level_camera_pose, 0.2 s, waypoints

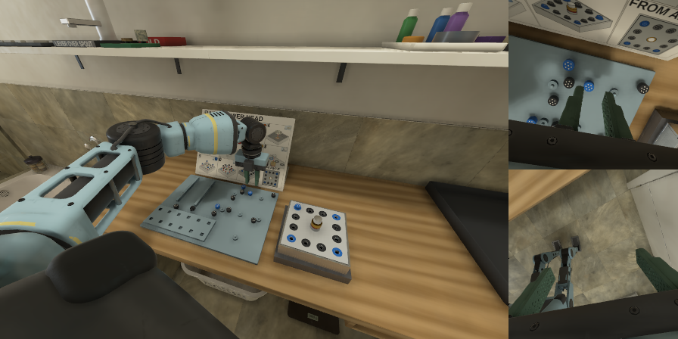R 447 202 -102, 0 100 0, 85 0 -53, 110. L -8 437 528, 0 100 0, 95 0 -30, 26. Base. Head 32 36. Camera 517, 0 59 81, 100 0 0
R612550225500600500585500447110 L498609382500600500595500470026 B500500500 E500500

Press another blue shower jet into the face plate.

L491613388500600500596500471026
